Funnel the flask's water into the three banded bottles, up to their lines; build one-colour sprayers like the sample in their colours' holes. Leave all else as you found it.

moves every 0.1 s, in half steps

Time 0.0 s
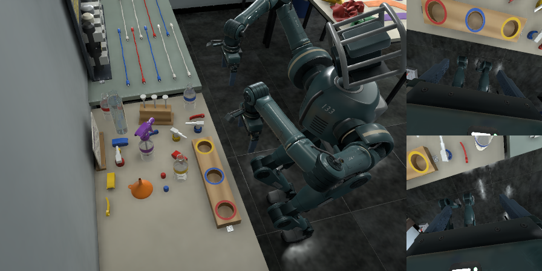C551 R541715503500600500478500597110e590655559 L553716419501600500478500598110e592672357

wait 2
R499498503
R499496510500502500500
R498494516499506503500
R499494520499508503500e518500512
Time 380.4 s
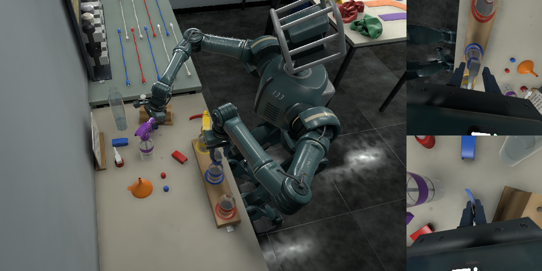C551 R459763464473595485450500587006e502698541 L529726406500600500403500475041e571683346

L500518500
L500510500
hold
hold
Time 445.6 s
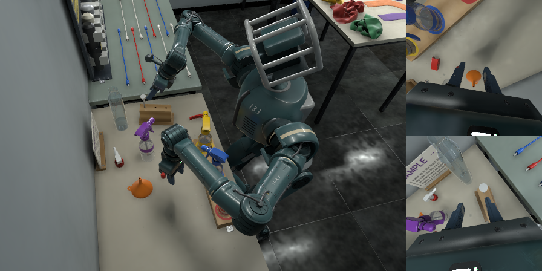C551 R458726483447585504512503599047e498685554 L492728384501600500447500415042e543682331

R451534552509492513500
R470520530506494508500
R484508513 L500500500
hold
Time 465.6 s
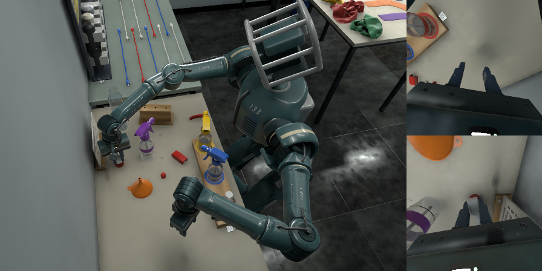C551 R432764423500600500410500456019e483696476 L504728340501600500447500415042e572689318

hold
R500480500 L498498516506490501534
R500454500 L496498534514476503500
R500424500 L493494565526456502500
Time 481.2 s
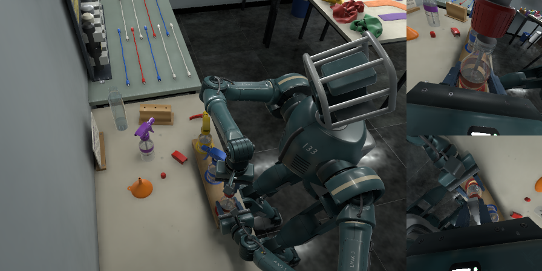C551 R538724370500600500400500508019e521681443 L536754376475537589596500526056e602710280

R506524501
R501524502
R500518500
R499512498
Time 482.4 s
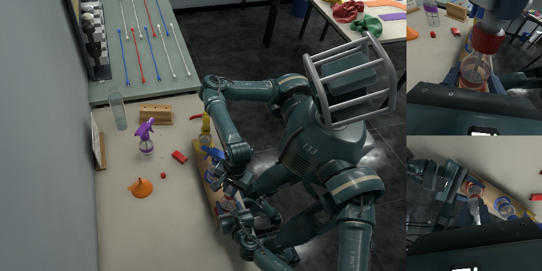C551 R537728371500600500419500559019e521681444 L536754376475537590596500526056e602709280

R495504503498610501500
R496504505498610501500
R498504504498610501500
R498504504498610501500
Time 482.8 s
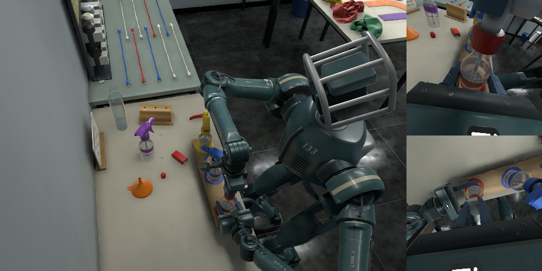C551 R537728372500600501486499599019e521678445 L537754376475537590596501526056e602709280

R501504504498610501500
R502504503498610501500e506476508
R502504503498610501500
R504504502498610501500
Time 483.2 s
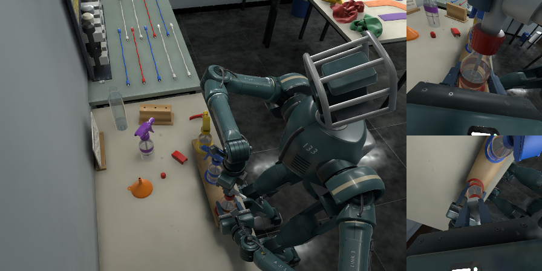C551 R537728374500600501561499579019e522674447 L536754376475537590596500526056e602709280

R504504502498612501500
R504504499498610501500e512470504
R506504498498610501500
R506502498498610501500
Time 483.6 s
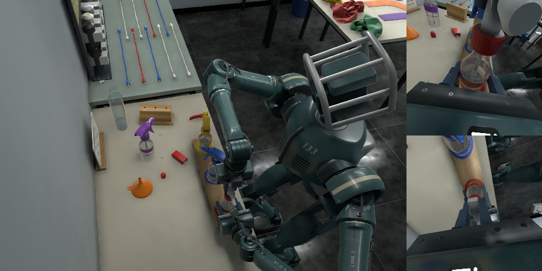C551 R538728374500600501599500511019e524668448 L536754376475537590596500527056e602709280

R505502497498610501500
R504502495498610501500
R506502494498610501500e520466494
R504502492498612501500e523464492
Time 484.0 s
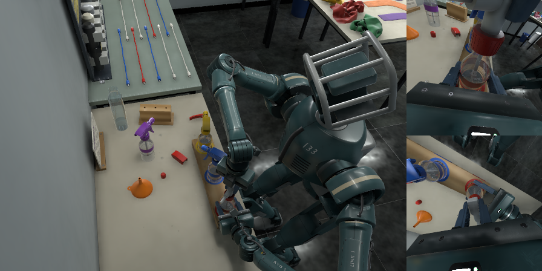C551 R540729374501600501577500436019e528662447 L536754376475537590596499527056e602709280

R503502493498612501500e523466492
R502502492498610501500
R499502491498610501500
R499500491498610501500
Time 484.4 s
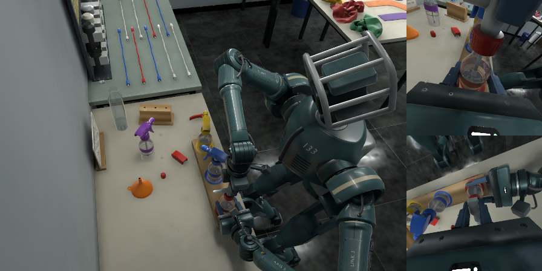C551 R540729373501600501507501400019e533655445 L536754376476538589596499527056e601709280

R497500492497610499500
R496500491497610499500
R496500491497606499500
R496500491498596501500e534470487
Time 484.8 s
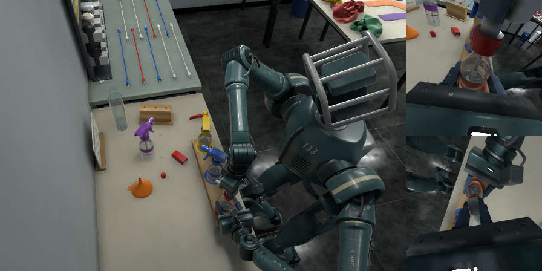C551 R540729372501600501441501419019e539650442 L536754376476538589596499526056e601708280

R496500493496574501500e529476490
R497498495496548501500
R498498497496522501500
hold
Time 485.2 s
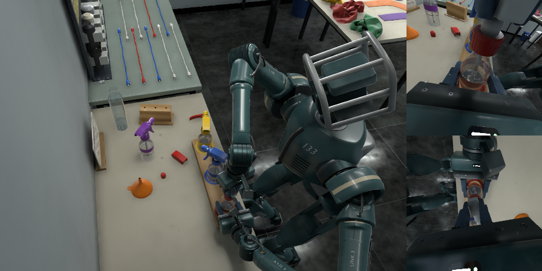C551 R539729371500600501415501448019e543646440 L536754376476538589596500526056e601708280

hold
hold
hold
hold
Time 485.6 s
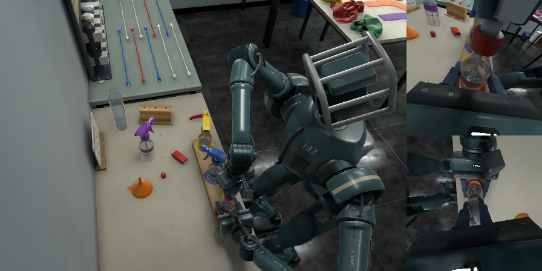C551 R539729371500600501415501448019e543646440 L536754376476538589596500526056e601708280

L501500502501500502514
hold
hold
hold
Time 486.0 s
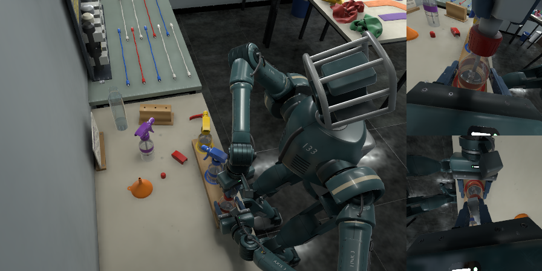C551 R539729371500600500415500448019e543646441 L537754377476538589596500526070e601709280

hold
R502496499
R502492499500492500500
R501492502500464500500
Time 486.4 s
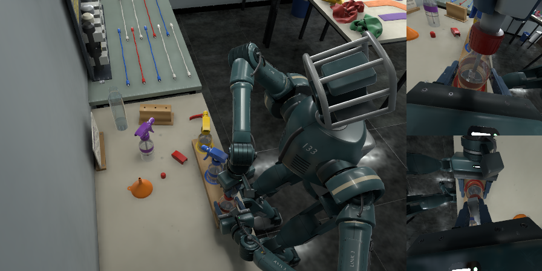C551 R540728371500600501418500443019e543646441 L536754376475537589596500526070e602709280

R502496503500436500500
R503498505499412498500
R503500505500400500500
R502500506500396500500
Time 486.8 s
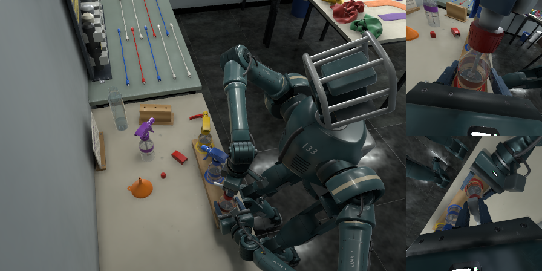C551 R540728372500600500471500404019e537651444 L536754376475537589596500527070e602709280

R502500506500394500500
R500500507500394500500
R499500506500394500500
R497500507500394500500
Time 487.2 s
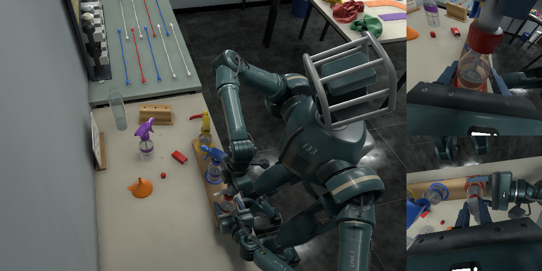C551 R540728373500600500547500412019e531658446 L536754376475537589596500527070e602709280

R496500505500394500500
R496498505500394500500
R495498503501394502500e485522503
R494500502501394502500
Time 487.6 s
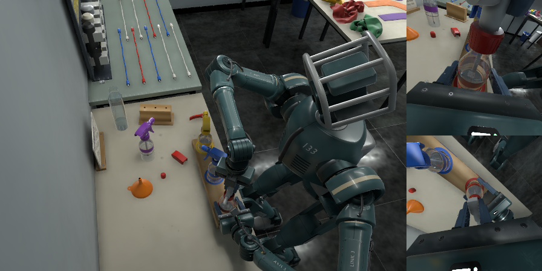C551 R539728374500600500596500471019e527664448 L536754376475537589596500526070e602709280

R496500501500394500500
R494500499500394500500
R494498499500394500500
R493498497500394500500
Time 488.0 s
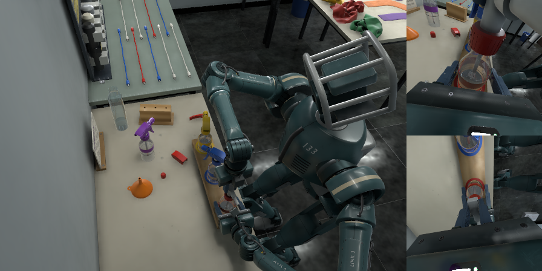C551 R538728374500600500592500538019e523670448 L536754376475537589596500527070e602709280

R495500496500394500500e493520497
R497500495500392500500
R497500495500392500500
R498498494500394500500
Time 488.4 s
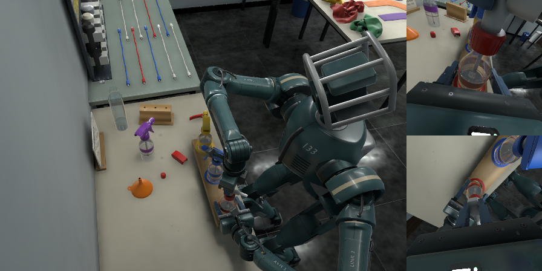C551 R537728373500600500529500596019e522675447 L536754376475537589596500526070e602709280

R500500493500394500500
R503500493500394500500
R503500493500394500500
R504500495502392499500e499512491
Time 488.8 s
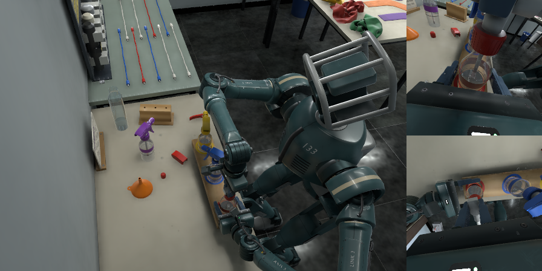C551 R537728371500600500462500592019e521680445 L536754376475537589596500526070e602709280

R504500495500394500500
R505500497500396500500
R505500497500408500500
R503502498500442500500
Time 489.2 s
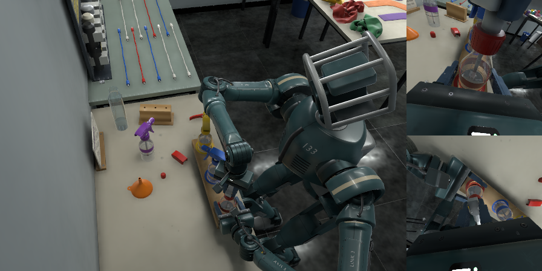C551 R538728370500600499407500537019e520683444 L536754376475537589596500526070e602709280

R502504499500474500500
R500504500500490500500
hold
hold
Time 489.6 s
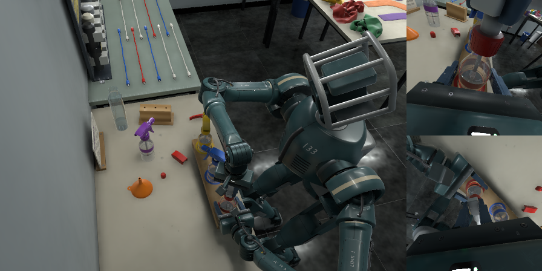C551 R538728370500600499405500530019e520684443 L536754376475537589596500526070e602709280

hold
hold
L500500500500500500482
hold
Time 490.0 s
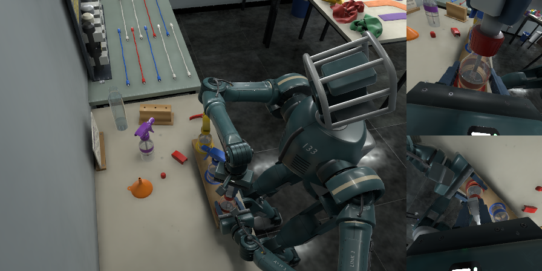C551 R538728370500600499405500530019e520684443 L536754376475537589596500526060e602709280

hold
hold
hold
L500500500500500500494
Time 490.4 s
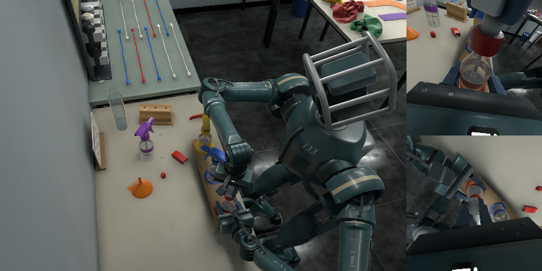C551 R538728370500600499405500530019e520684443 L536754376475537589596500527056e602709280

hold
hold
R498502501500518500500
R497502502500548500500
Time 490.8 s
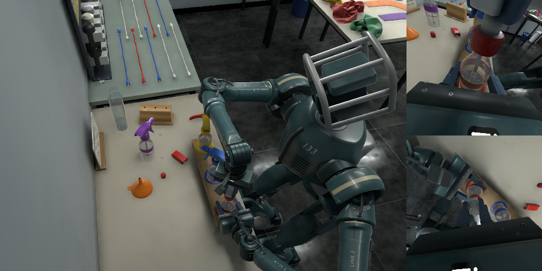C551 R538728370500600499406500535019e520684444 L536754376475537589596500527056e602709280

R495502503500576500500
R496504505500594500500
R496502505500604500500e503480508
R496502505500606500500
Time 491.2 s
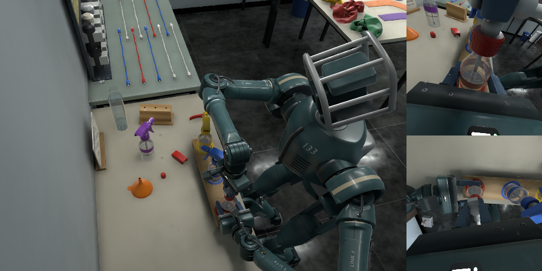C551 R537729371500600499446501584019e521681445 L536754376475537589596501526056e602709280

R499502506500604500500
R499502506501604502500
R501502504501606502500
R501502504500606500500
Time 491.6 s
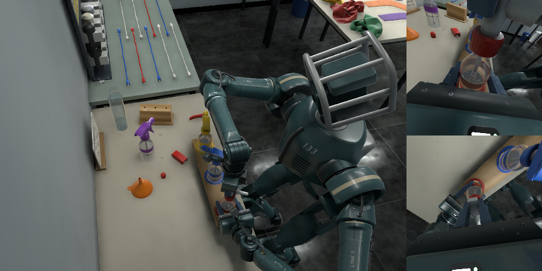C551 R537729373500600500530500595019e521677446 L536754376475537590596501526056e602709280

R502502506498606501500e507474507
R503502505498606501500
R504502502501606502500
R504502502501606502500
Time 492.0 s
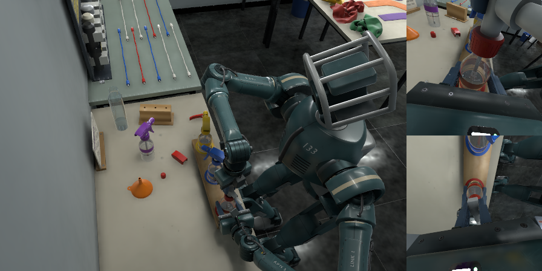C551 R538729374500600501588499547019e523672448 L536754376475537590596500527056e602709280

R506502501499606503500
R504502499498606501500e514470500
R503500498500606500500
R503500498500606500500 L501500502500500500500
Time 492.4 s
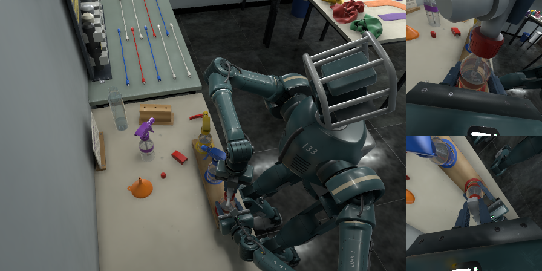C551 R539729374501600500598499481019e525667448 L536754376475537589596500527056e602709280

R504500495501606502500
R504500495499604503500
R503500493498604501500
R501500494498606501500e522466493
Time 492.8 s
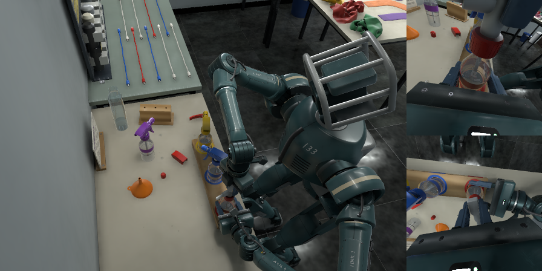C551 R540729373501600500548500413019e529661447 L536754376475538589596499527056e601709280

R500500493498606501500
R497500492500606500500
R497500492500606500500
R496498493498606501500
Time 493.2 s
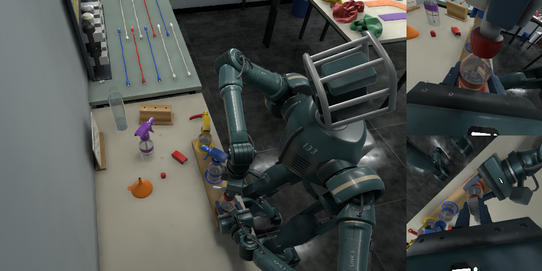C551 R540730372501600501482501402019e533655444 L536754376475538589596499527056e601708280

R496498493498604501500
R496498493498598501500e533468488
R496498493498582501500
R497498495498558501500
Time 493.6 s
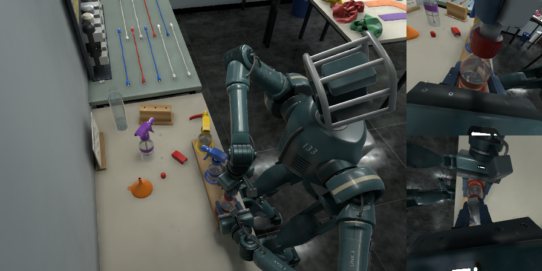C551 R540730371501600500420501441019e540649442 L536754376475538589596500527056e601708280

R496498498498532501500
R497498499498512501500
hold
hold
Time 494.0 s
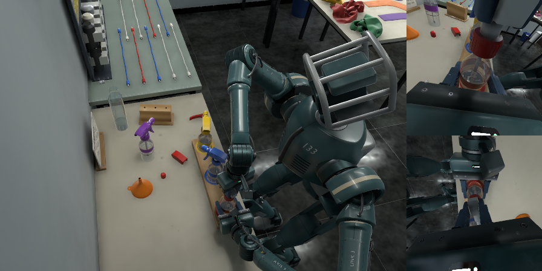C551 R540730371501600500414501449019e541648441 L536754376475538589596500527056e601708280

hold
hold
L503500501501500502514
hold
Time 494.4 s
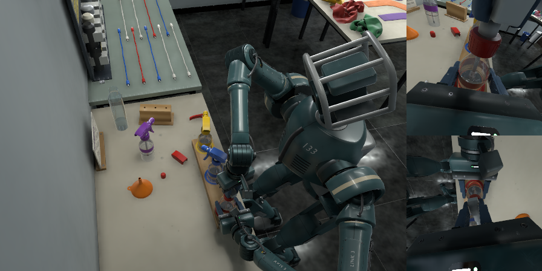C551 R539730371500600500414500449019e541648441 L537754376475538589596500527061e601708280

hold
L497500499500500500500
hold
R502496499
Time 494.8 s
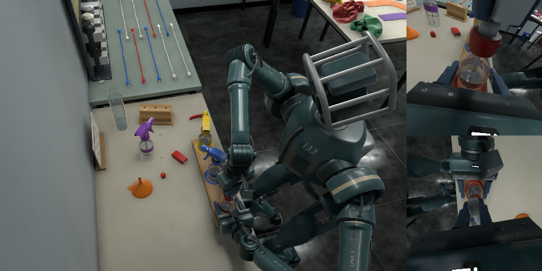C551 R539730371500600500414500448019e541648441 L536754376475537589596500527070e601709280

R502494499500498500500
R503492501500474500500
R502494503499444498500
R503496505499420498500
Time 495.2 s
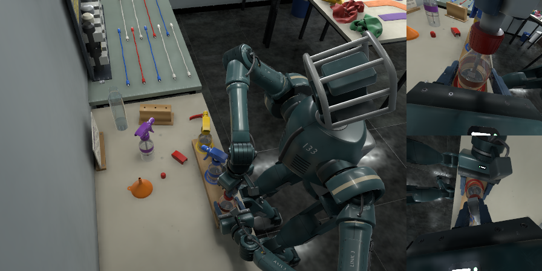C551 R540728371500600500432500427019e539649442 L536754376475537589596500527070e601709280

R503500505500404500500
R502500506500396500500
R502500506500392500500
R500500507500392500500
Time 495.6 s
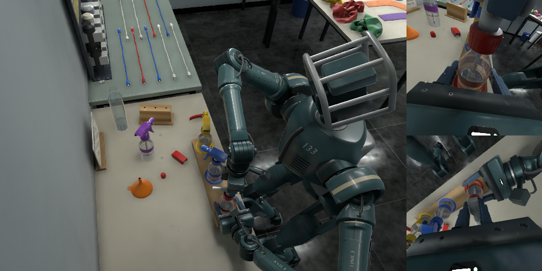C551 R540728372500600500502500400020e533655445 L536754376475537589596500527070e601709280

R499500506500394500500
R497500507501394502500
R497500507501394502500
R496500505500394500500e484526506
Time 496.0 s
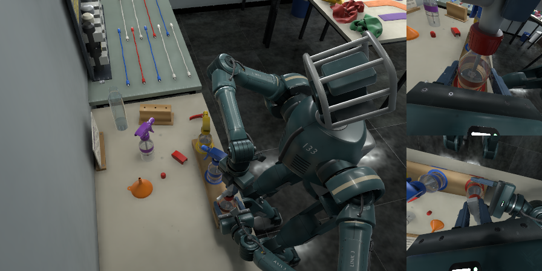C551 R540728374500600501572500431020e528662447 L536754376475537589596500527070e601709280

R495500503500394500500
R494498502500392500500
R494500502500392500500
R493500500500394500500
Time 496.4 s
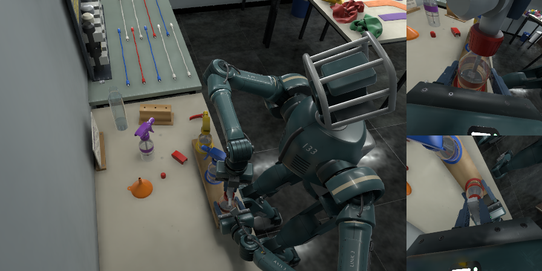C551 R538728374500600500600500503020e524668448 L536754376475537589596500527070e602709280

R494500499500394500500
R495498496500392500500e492520498
R495500496500392500500
R497500495500392500500
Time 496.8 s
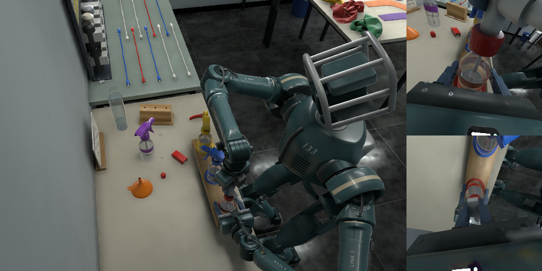C551 R537728373500600500575500566020e522673447 L536754376475537589596500527070e602709280

R497500495500392500500
R498500494500394500500
R500500493500394500500
R501500494500392500500
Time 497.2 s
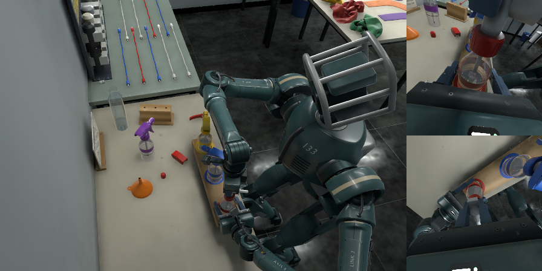C551 R537728372499600500496500600020e521679446 L536754376475537589596500527070e602709280

R502498496500392500500e498510494
R504498495500394500500
R504498495500394500500
R504500495502394499500
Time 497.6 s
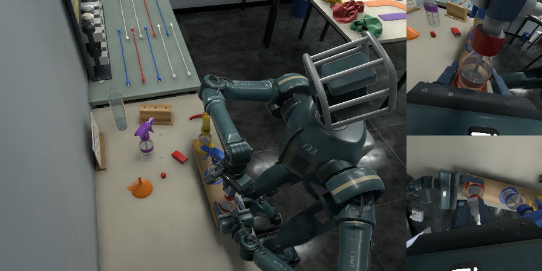C551 R537728371500600499426500567019e520682445 L536754376475537589596500527070e601709280

R505500497502398499500
R505502497500426500500
R502506499500460500500
R500504500500486500500
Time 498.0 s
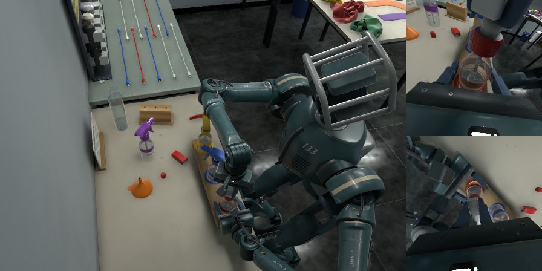C551 R538729371500600500404500529019e520685443 L536754376475537589596500527070e601709280

hold
R500500500500500500500
hold
hold
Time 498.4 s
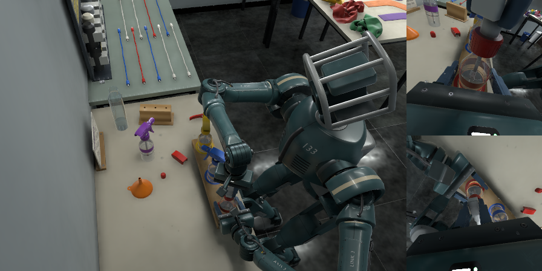C551 R538729370500600500404500527019e520685443 L536754376475537589596500527070e601709280

L500500500500500500482
hold
hold
hold
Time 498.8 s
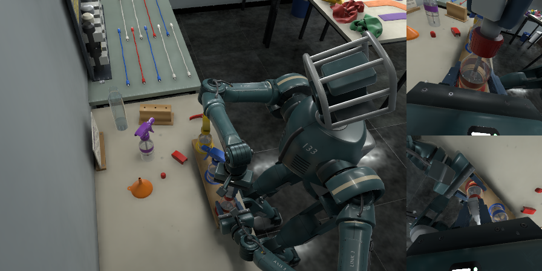C551 R538729371500600500404500527019e520685443 L536754376475537589596500527057e601709280

hold
hold
L500500500500500500494
R498500501500522500500
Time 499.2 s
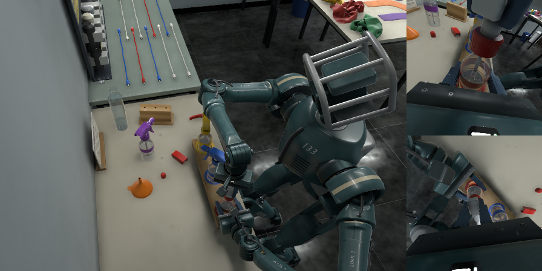C551 R538729370500600500404500527019e520685443 L536754376475537589596500527056e601709280

R497502502500554500500
R497502502500582500500
R495502503500598500500
R496502505500604500500e503480508
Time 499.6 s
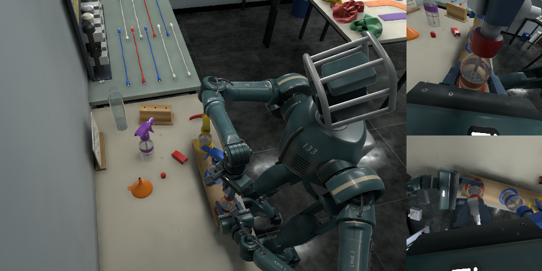C551 R537729371500600500439500579019e520683444 L536754376475537589596500527056e602709280

R497502507498606501500 L500500500
R499502506499606503500
R499502506501606502500
R501502504500606500500
